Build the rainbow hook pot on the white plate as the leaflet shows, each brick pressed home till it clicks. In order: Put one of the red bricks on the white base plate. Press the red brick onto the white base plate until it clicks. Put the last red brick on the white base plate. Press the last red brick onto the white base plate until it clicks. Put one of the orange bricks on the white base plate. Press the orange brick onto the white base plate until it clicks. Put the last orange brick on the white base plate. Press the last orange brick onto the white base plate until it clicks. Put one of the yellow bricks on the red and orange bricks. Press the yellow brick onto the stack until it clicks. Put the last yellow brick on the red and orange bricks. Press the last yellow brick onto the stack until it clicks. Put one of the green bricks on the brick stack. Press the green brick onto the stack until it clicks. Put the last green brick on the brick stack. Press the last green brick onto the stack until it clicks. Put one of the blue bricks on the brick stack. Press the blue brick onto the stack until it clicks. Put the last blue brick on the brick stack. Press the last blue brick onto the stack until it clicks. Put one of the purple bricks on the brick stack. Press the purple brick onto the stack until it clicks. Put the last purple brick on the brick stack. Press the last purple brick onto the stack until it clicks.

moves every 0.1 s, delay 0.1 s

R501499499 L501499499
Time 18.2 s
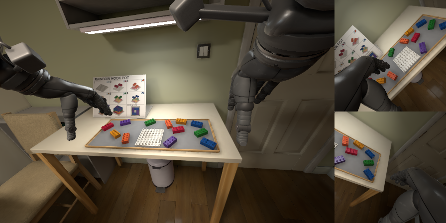C529 R532534299500600500536500593096t515488623i521606624m504606625r487607622l472604602e592503239 L442541317500600500465500406096t515512623i521394624m504394625r487393622l472396602e374540277 E521516

B504502503
B514507512
L500499500 B527515524
B540523536
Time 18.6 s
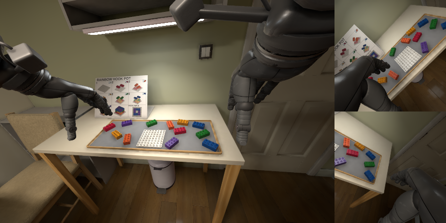C529 R532534299500600500536500593096t515488623i521606624m504606625r487607622l472604602e592504238 L442540318500600500464500407096t515512623i521394624m504394625r487393622l472396602e375541278 E521516

B548528543
B553530546
R499499499 B552530546
B546527541
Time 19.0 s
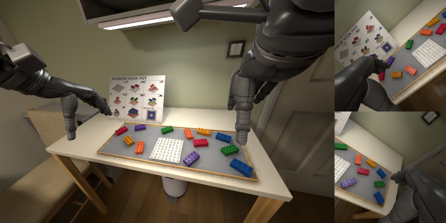C529 R532534299500600499536501593096t515488623i521606624m504606625r487607622l472604602e592503234 L442541317500600500465500406096t515512623i521394624m504394625r487393622l472396602e376540275 E521516

B538522534
B525514523
B511506511
hold
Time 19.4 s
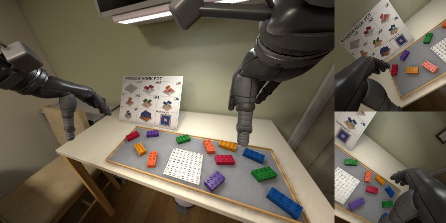C530 R532534298500600499536501593096t515488623i521606624m504606625r487607622l472604602e592503235 L442541316500600499465500406096t515512623i521394624m504394625r487393622l472396602e375540274 E521516

hold
hold
hold
hold
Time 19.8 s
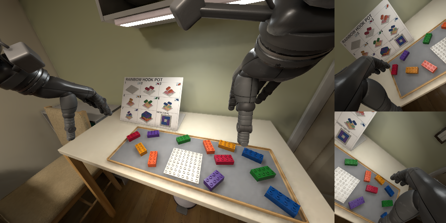C529 R532534298500600500536500593096t515488623i521606624m504606625r487607622l472604602e592503239 L442540317500600500464500407096t515512623i521394624m504394625r487393622l472396602e374540278 E521516

hold
hold
hold
hold
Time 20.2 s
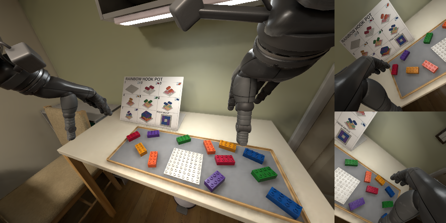C529 R532534298500600499536501593096t515488623i521606624m504606625r487607622l472604602e592503239 L442541317500600500465500406096t515512623i521394624m504394625r487393622l472396602e374540277 E521516

hold
E499501
E489517
E471544
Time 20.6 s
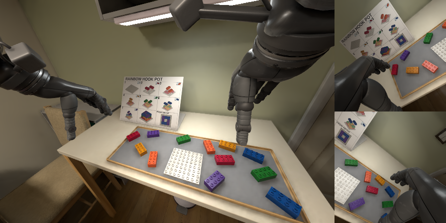C529 R532534299500600499535501594096t515488623i521606624m504606625r487607622l472604602e592503239 L442541317500600500465500406096t515512623i521394624m504394625r487393622l472396602e374540276 E521516

E453572
E444585
E451575
hold
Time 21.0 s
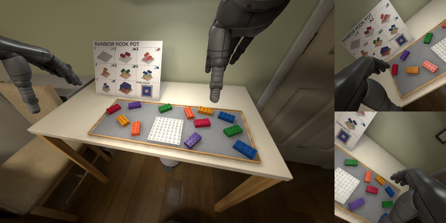C546 R518528306500600499518501598096t515488623i521606624m504606625r487607622l472604602e588497258 L427534308500600500482500402096t515512623i521394624m504394625r487393622l472396602e367534256 E511532

hold
hold
hold
hold
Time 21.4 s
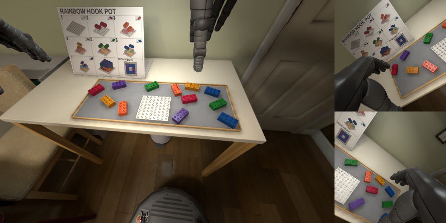C553 R512526309500600499511501599096t515488623i521606624m504606625r487607622l472604602e586495266 L421532304500600500489500401096t515512623i521394624m504394625r487393622l472396602e366532248 E506539

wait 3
Li499500500m500513500r500505501
Li496500500m500539491r500528499l501515506
Li495500500m501556468r501560478l505546502
Li495500500m502547454r502559452l507563478
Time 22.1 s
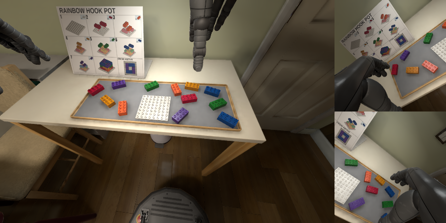C553 R512526309500600499511501599096t515488623i521606624m504606625r487607622l472604602e586495266 L421532304500600500490500401090t515512623i519395624m504421621r487412622l472404606e366532248 E506539

Lm502523460r504535447l506548454
Ll504519457
Lm500501492r500500488l500501478
Lr500499497l501500496
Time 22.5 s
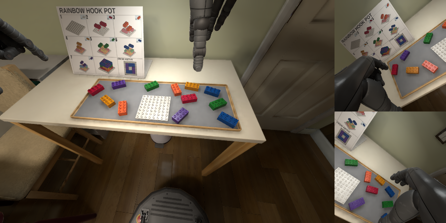C553 R512526309500600499511501599096t515488623i521606624m504606625r487607622l472604602e586495266 L421532304500600500490500401072t515512623i515395624m506456576r490460568l479462564e366532248 E506539

Lm500500499l501500498
Ll501500498
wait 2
Ri498500500m500487500r500495501
Ri496500500m500461491r500472499l501485506
